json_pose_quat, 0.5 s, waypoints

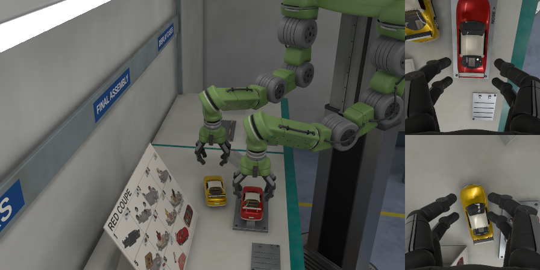R 494 -180 120, -14 -15 -98, -71 71 0, 49, tips 18 -33 146, 18 33 146, -18 33 147, -18 -33 147. L 518 59 113, -12 -13 -99, -72 70 0, 69, tips 18 43 147, 18 -43 147, -18 -43 146, -18 44 146. Base. Camera 1337 876 875, -54 -72 -44, -80 60 0
{"right": {"position": [0.494, -0.180, 0.120], "rotation": [0.096, 0.379, -0.919, 0.042], "gripper": 0.049, "thumb": [0.018, -0.033, 0.146], "index": [0.018, 0.033, 0.146], "middle": [-0.018, 0.033, 0.147], "ring": [-0.018, -0.033, 0.147]}, "left": {"position": [0.518, 0.059, 0.113], "rotation": [0.078, 0.387, -0.918, 0.036], "gripper": 0.069, "thumb": [0.018, 0.043, 0.147], "index": [0.018, -0.043, 0.147], "middle": [-0.018, -0.043, 0.146], "ring": [-0.018, 0.044, 0.146]}, "base": [0.000, 0.000, 0.000]}

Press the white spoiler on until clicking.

{"right": {"position": [0.493, -0.180, 0.120], "gripper": 0.050}, "left": {"position": [0.488, 0.075, 0.182], "rotation": [0.079, 0.387, -0.918, 0.035], "ring": [-0.018, 0.044, 0.147]}}
